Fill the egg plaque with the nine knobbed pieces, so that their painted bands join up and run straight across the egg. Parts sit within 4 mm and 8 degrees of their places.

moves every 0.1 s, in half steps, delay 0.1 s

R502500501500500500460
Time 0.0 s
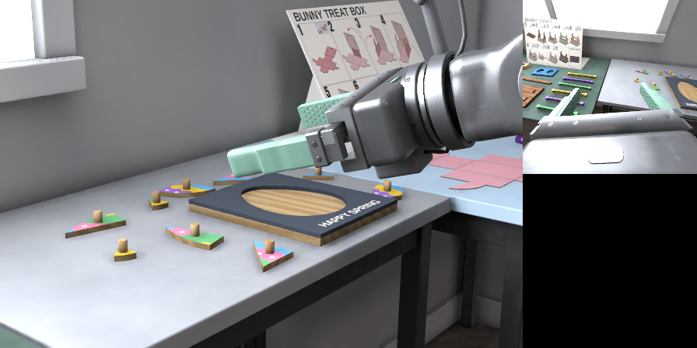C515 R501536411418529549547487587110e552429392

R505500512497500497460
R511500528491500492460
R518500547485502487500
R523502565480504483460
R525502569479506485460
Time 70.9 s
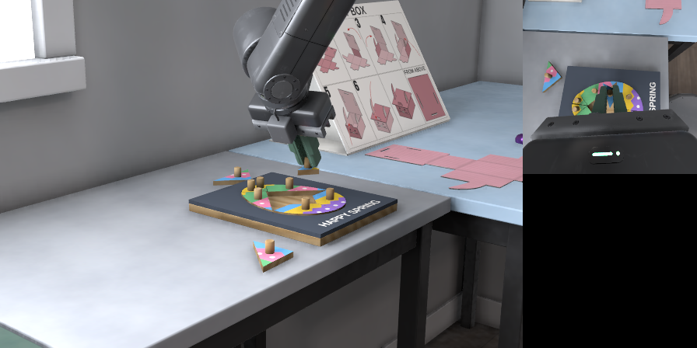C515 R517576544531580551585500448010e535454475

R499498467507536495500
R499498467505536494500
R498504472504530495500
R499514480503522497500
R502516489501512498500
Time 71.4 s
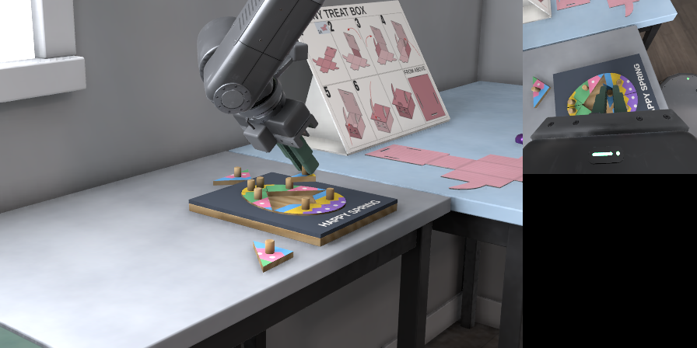C515 R517577536549576543565500424010e528459471

R501508496
hold
R501498498500500500500
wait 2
R500514500
R502528501
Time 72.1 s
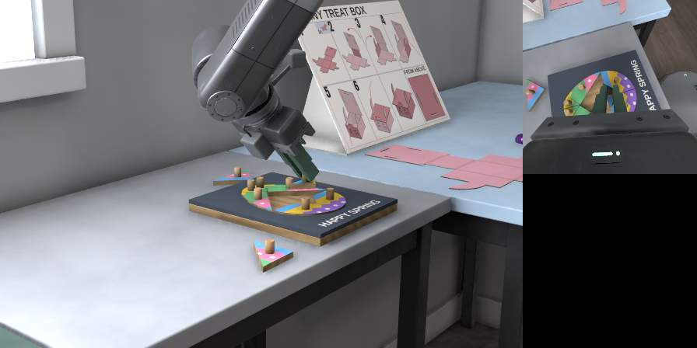C515 R517578535551576541563500422010e526462471

R503530500
R501522498
R503516497
R503508497
R503504497
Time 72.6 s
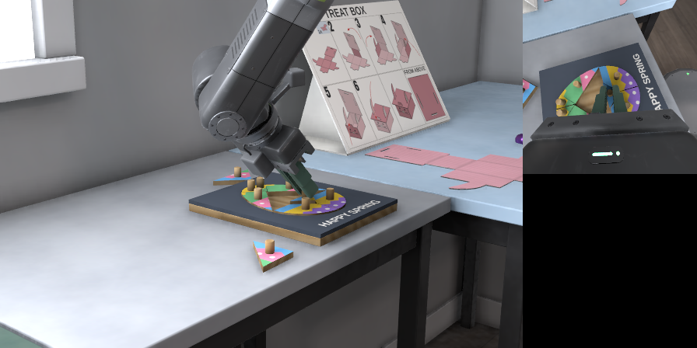C515 R517585535551576541563500422010e524467473

R501502498
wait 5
R503500500
hold
hold
R503500500500500500511
hold
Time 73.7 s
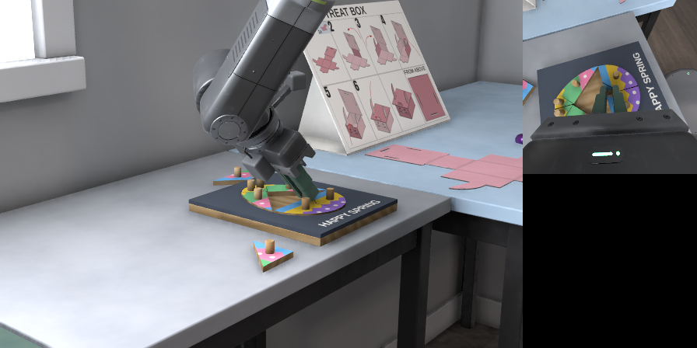C515 R517586535551576541563500422010e523467473

hold
hold
R500488500
R499470502
R486460517500498500500
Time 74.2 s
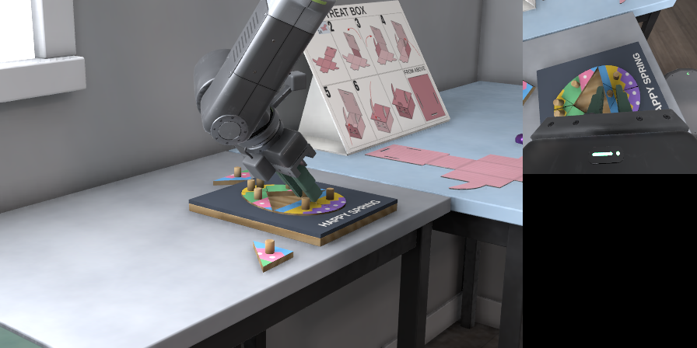C515 R517585536551576541563500422021e524467473

R463460540500494500500
R446472559500492500500
R439488568500490500500
R436496572503488500500
R434498570503488500500
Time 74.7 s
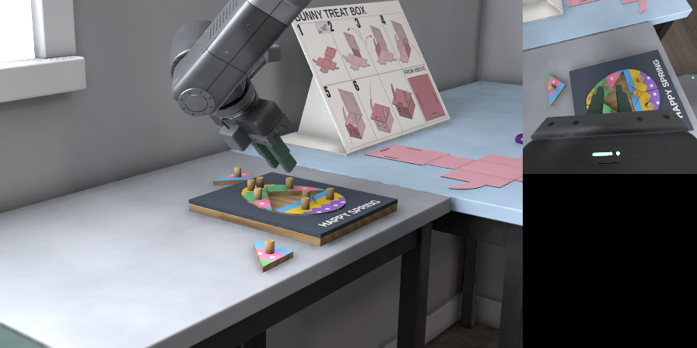C515 R506578547549576543567499426021e524469476

R434498570503486500500
R433500572503484500500
R441498565502486501500
R452498553500488500500
R469498534503490500500
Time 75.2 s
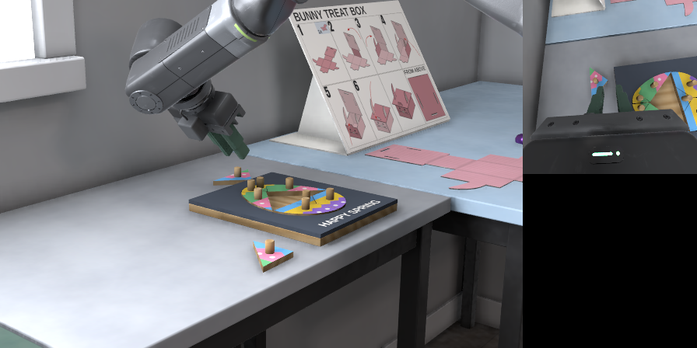C515 R488578567543575550575500434021e519487482

R488498514
hold
R501498498
hold
R506510505
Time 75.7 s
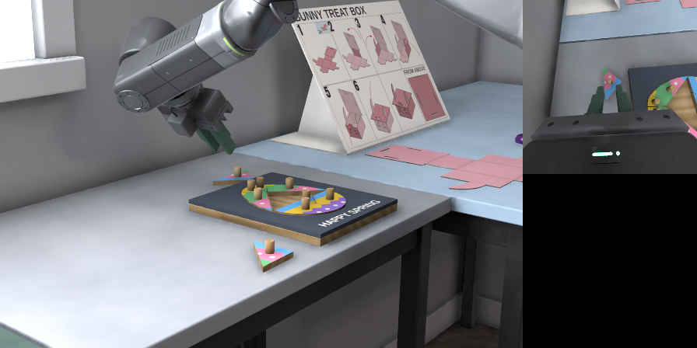C515 R484577572541574553578500438021e518493483

R517526517
R523538525
R523540528
R522534524
R517524517
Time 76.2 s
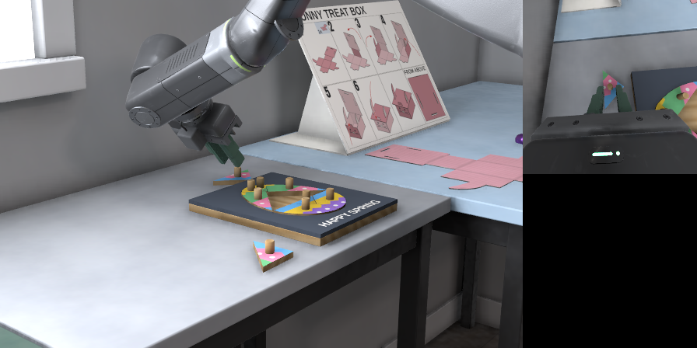C515 R488585577541574553578500438021e519499487

R509514508
R503504503
hold
hold
hold
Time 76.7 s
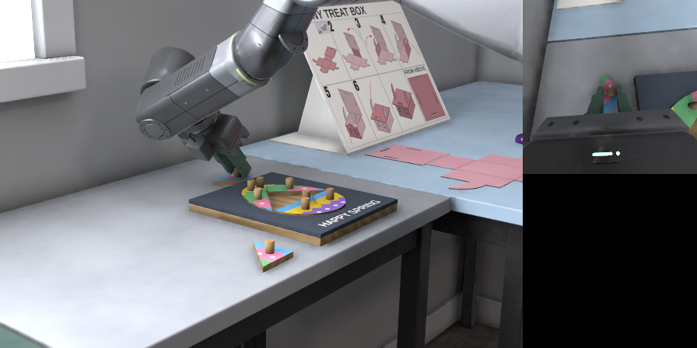C515 R490589579541574553578500438021e520502489

R501498498500500500478
hold
hold
hold
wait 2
R503488497
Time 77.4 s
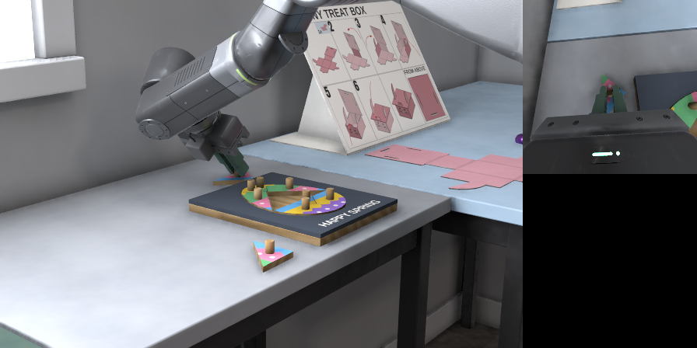C515 R490589579541574553578500438010e520502489

R503468497
R508446488504496495500
R516434469511488491500
R523440451518482489500
R527464441518474489500
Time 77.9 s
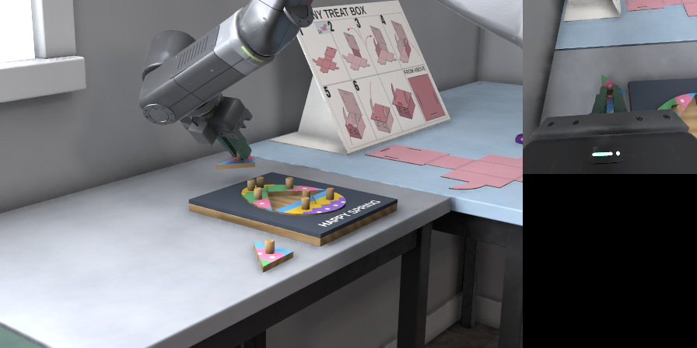C515 R492579577542571557581500441010e521490486

R528486437512470492500
R528494434507466495500
R526498433501464498500
R525502434496464502500
R524502436492466503500
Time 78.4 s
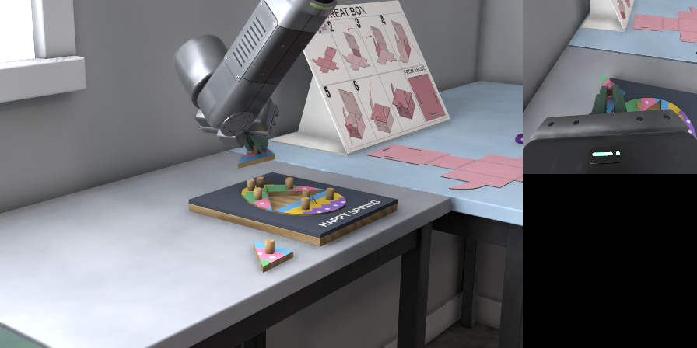C515 R498574560526562574595500467010e527468478

R524502436487466502500
R525502437486468501500
R524502439483468501500
R519508448484472500500
R514518465487482500500
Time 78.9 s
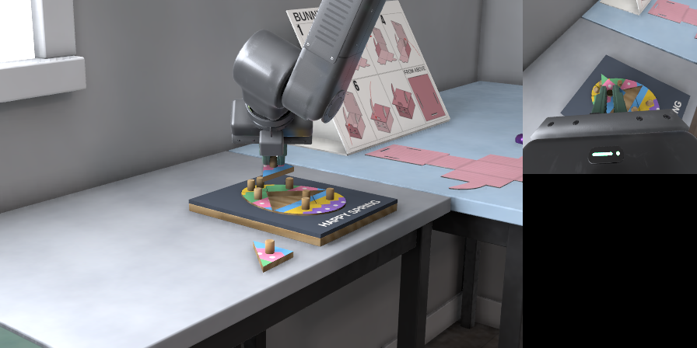C515 R504575542501570571600500499010e537453476

R508520481493490499500
R504510493
hold
hold
hold
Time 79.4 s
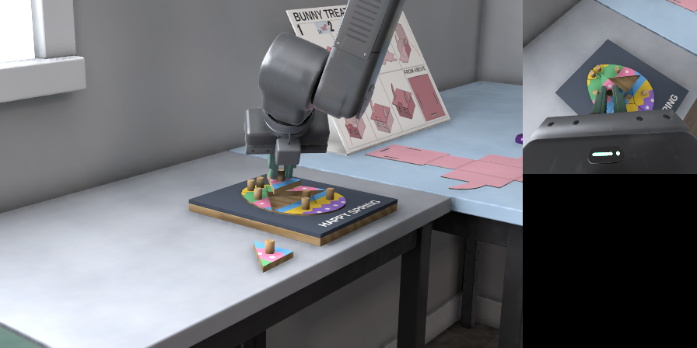C515 R506578537495574567600500508010e540452477

hold
R500514500
R500528500
R502530501
R501524498
R501516496
R501508496
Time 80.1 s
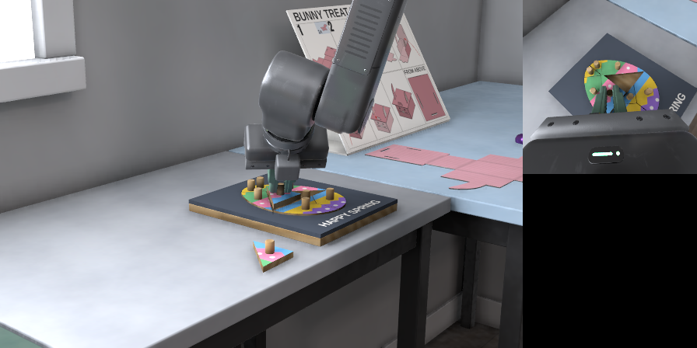C515 R506584537495574567600500508010e538456480

R501504496
hold
hold
hold
R500500500500498500512
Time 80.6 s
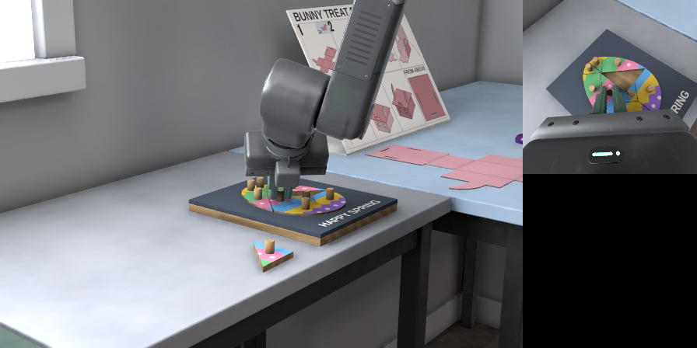C515 R506586536495574567600500508010e537458481

hold
hold
hold
R503486497
R502468494
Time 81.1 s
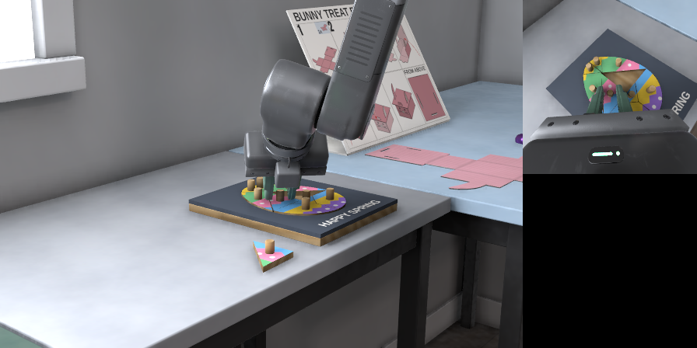C515 R506586536494574566600500509022e537458481

R501458472500496500500
R501462435499490502500
R503472408499484502500
R504486398498478499500
R502498393497476497500
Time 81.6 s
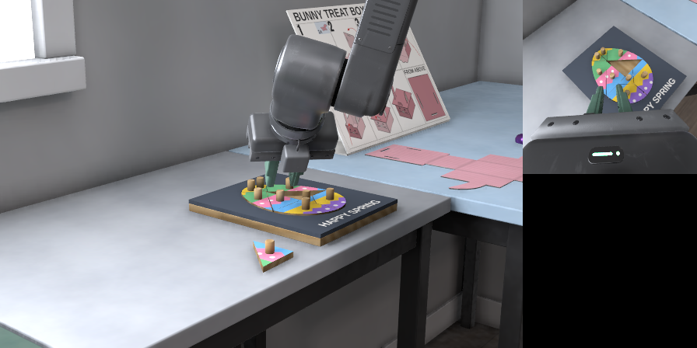C515 R506577521488575565598500518022e540448473

R500500392496474499500
R500500392496472499500
R500500392496470499500
R501500401496470499500
R501500419496474499500
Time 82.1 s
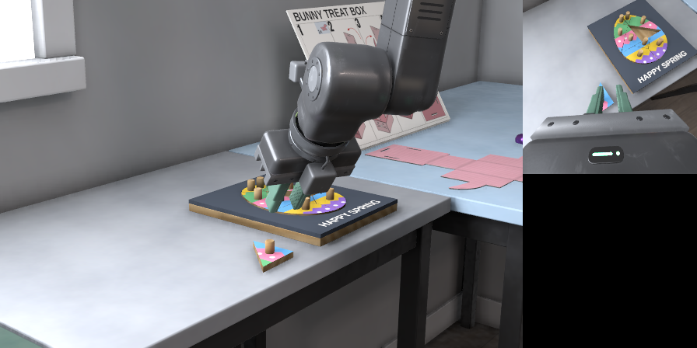C515 R506577492473577558590500543022e539443463

R502500446496482499500
hold
R501500496
hold
hold
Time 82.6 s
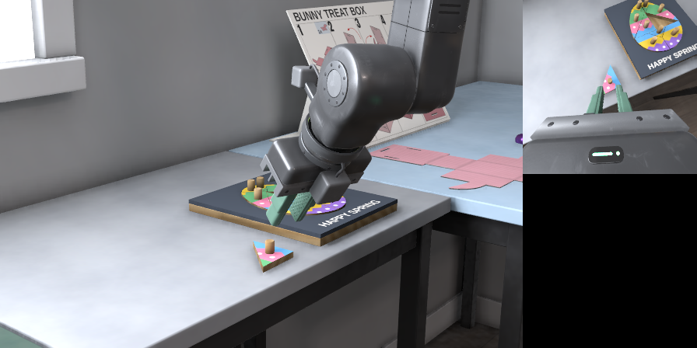C515 R506577483468578553585500552022e539441460

R495518512
R486536525
R482544530
R484540528
R487530521
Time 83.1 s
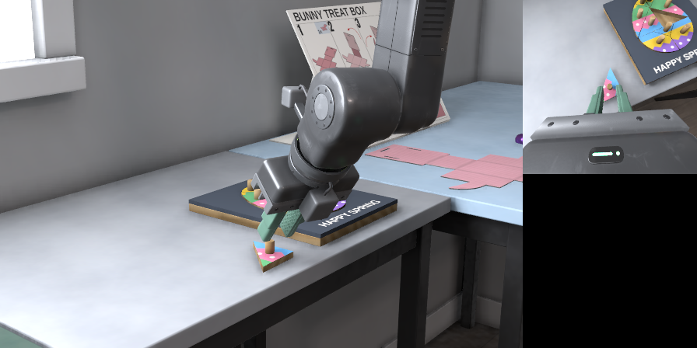C515 R503585488468578553585500552022e535448465

R491520513
R498510506
hold
hold
R501500498500500500478
hold
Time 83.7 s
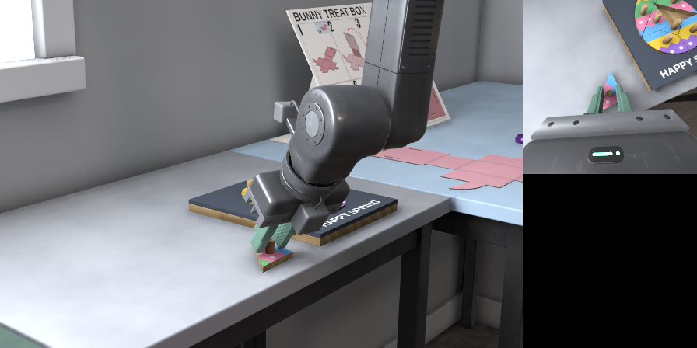C515 R501589491468578553585500552022e532453469

hold
hold
hold
hold
R503494500
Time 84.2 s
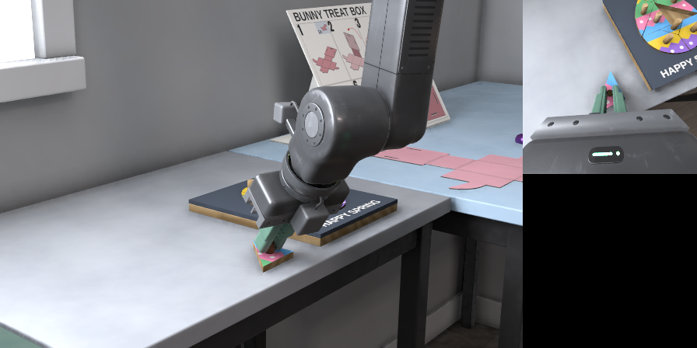C515 R501589491468578553585500552010e532453469

R502478501
R500458503502502501500
R504440517504512501500
R508436531506522502500
R510456540509530505500
